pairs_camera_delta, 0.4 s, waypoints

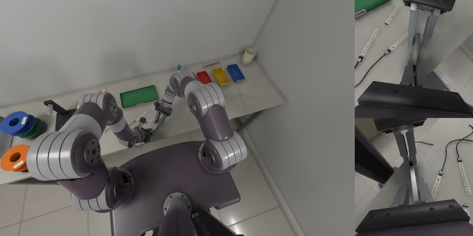R -122 30 895, -40 86 32, -85 -48 24, 28. L -162 83 862, 31 -8 95, 85 47 -24, 11. Camera 850, 0 -44 -90

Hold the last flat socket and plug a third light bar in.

R: position x=+9 y=-14 z=-6 rotation rx=+0.0 ry=-0.1 rz=-0.1 | L: position x=+0 y=+5 z=+11 grip=-11
